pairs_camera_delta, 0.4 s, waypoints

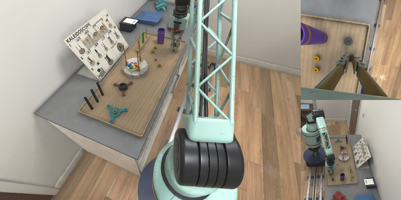R 189 -412 1117, 0 57 82, 92 31 -22, 14. Base. Camera 718, 0 -57 -82

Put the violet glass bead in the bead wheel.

position x=-15 y=-33 z=-62 rotation rx=-0.5 ry=+0.0 rz=+0.0 grip=-4 | base forward=+0 left=+0 turn_left=+0.0
